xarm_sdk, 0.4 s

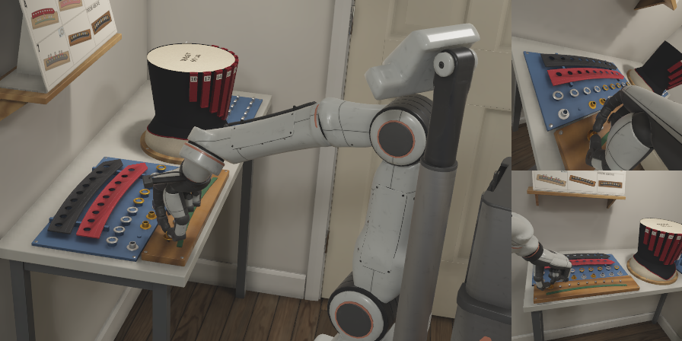R 547 -96 27, 0 0 -100, 78 -62 0, 0, tips 25 52 155, 28 80 158, 9 64 89, -14 60 80, -31 60 73. Base. Camera -259 1199 955, 38 -81 -45, -89 -45 6
arm.set_servo_cartesian([547.4, -96.4, 27.4, -179.9, 0.0, 51.7])
arm.set_gripper_position(0)
arm.move_thumb(24.5, 51.8, 155.3)
arm.move_index(28.4, 79.5, 157.6)
arm.move_middle(9.1, 64.3, 88.8)
arm.move_ring(-14.2, 60.0, 79.9)
arm.move_little(-31.2, 59.6, 72.5)
base.move(0.0, 0.0, 0.0)

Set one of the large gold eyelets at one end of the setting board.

arm.set_servo_cartesian([547.1, -97.1, 16.0, -179.9, 0.0, 51.6])
arm.move_thumb(27.3, 68.0, 146.3)
arm.move_index(28.8, 65.4, 149.2)
arm.move_middle(9.0, 64.4, 88.7)
arm.move_ring(-14.4, 60.4, 79.8)
arm.move_little(-30.7, 59.5, 72.4)
base.move(0.0, -0.1, 0.0)
